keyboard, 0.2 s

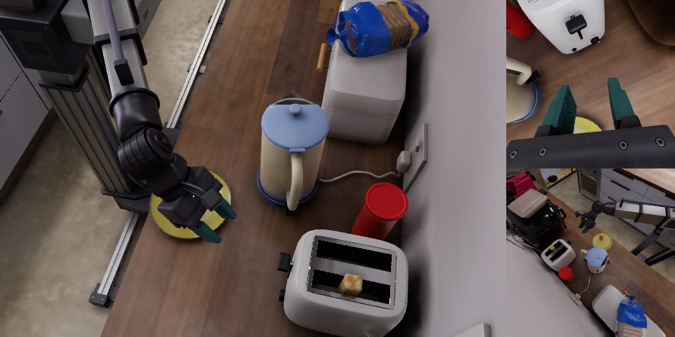R -63 680 308, 58 75 -32, -48 0 -87, 42. Base. Camera 878, 0 85 53, 100 0 0

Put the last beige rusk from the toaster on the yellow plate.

> d37 s27 q3
